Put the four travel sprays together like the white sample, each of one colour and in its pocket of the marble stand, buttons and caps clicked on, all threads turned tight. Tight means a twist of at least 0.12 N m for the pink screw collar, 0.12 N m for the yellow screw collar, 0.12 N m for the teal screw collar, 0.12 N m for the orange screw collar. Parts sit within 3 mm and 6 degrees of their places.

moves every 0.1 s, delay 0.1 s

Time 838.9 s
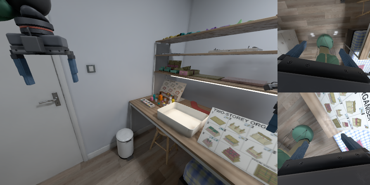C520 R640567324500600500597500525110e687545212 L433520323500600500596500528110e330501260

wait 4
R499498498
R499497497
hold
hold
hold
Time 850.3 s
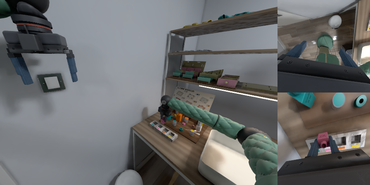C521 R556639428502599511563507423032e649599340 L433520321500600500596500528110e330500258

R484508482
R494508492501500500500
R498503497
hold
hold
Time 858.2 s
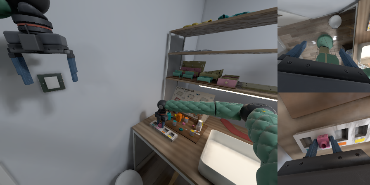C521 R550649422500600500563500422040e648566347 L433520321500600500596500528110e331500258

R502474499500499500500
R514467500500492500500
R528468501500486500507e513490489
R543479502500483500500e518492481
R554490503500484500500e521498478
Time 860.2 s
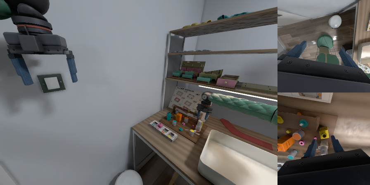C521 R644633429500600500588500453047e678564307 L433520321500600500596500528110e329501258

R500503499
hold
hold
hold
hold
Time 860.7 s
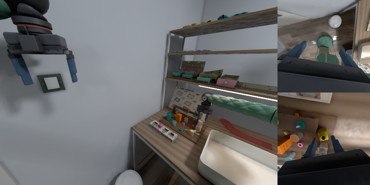C521 R645635429500600500588500453047e678564307 L433520321500600500596500528110e329501258

hold
hold
R499498499
R499498500
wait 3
R499505499500502500500
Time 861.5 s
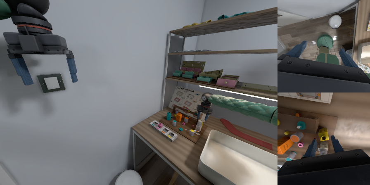C521 R645635429500600500588500453047e678564307 L433520321500600500596500528110e329501258

R499513500500503500500e496500510
R499518500500503500500e495501510
R499517499e496501509
R499516498
R499512499
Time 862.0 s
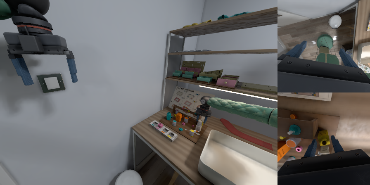C521 R645644429500600500586500450047e677565309 L433520321500600500596500528110e330501258

R500507499
R500501499
hold
R499497499500500500482
hold
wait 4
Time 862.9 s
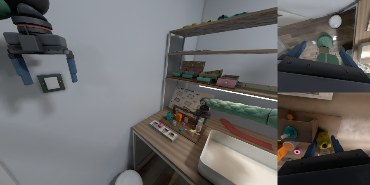C521 R645647429500600500586500450047e677565309 L433520321500600500596500528110e330501258

hold
hold
hold
R500498498500500500494
hold
hold
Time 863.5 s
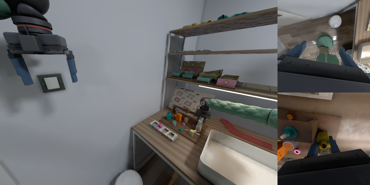C521 R645647429500600500586500450034e677565309 L433520321500600500596500528110e330501258

R499498499
R498496500
R494487501501501500500
R487478502502503500500
R468480503503506499500
R448487503503509499500
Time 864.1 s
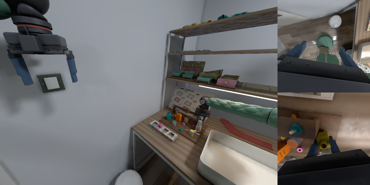C521 R642642430500600501585500448034e677565309 L433520321500600500596500528110e329501257

R438492498503508500500
R436495489503506501500e492499516
R438496479503505502500e494499510
R440495472503505502500e497498507
R443494467502506501500
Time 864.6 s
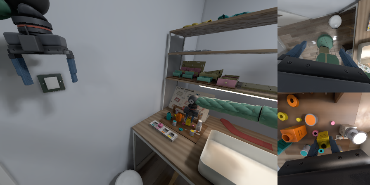C521 R612639427501600507578504437034e675564314 L433520321500600500596500528110e330500257

R446493465502507500500
R445495463503507500500
R446496463503507501500
R448497464502508501500e492499515
R453499466502508501500e490498517
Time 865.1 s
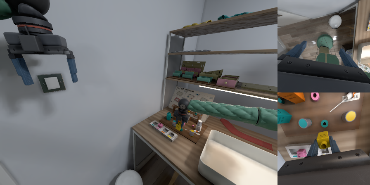C521 R583637409501599512569508429034e674564316 L433520321500600500596500528110e330500258

R468503476501505500500
R481507485501503500500
R492506493
R498502497
hold
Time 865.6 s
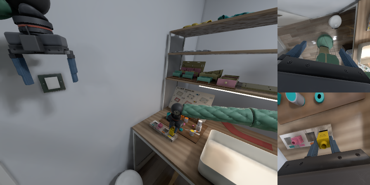C521 R568640398502599514563510423034e671564321 L433520322500600500596500528110e330500258

hold
R499498499
hold
R500499500
R500499501
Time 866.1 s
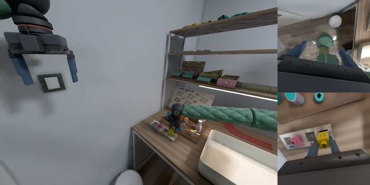C521 R568640398502599514563510423034e671564321 L433520321500600500596500528110e330500258

R501500502500500501500
R500501501
R500502499
R499501497
R499500496
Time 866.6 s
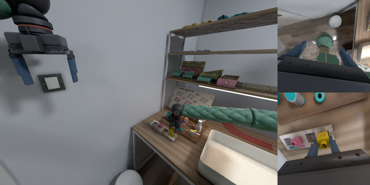C521 R568641399501599514563510423034e671565321 L433520321500600500596500528110e330500258

R499499496
R499499497499500500500
R499501498496500500500
R499503499493500500500
R499503499495500501500
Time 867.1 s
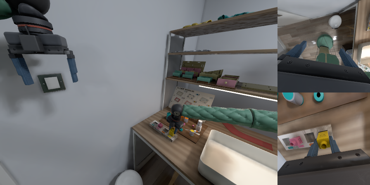C521 R568642398501599512563509423034e671565321 L433520321500600500596500528110e330500258

hold
hold
hold
R500502500495500500500
R500506502491500501500
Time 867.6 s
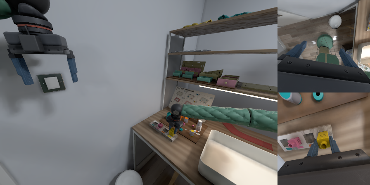C521 R568643398500600509563507422034e670565322 L433520321500600500596500528110e330500258

R499509502
R499508501498499500500
R500504499
R500500498500500500500
hold
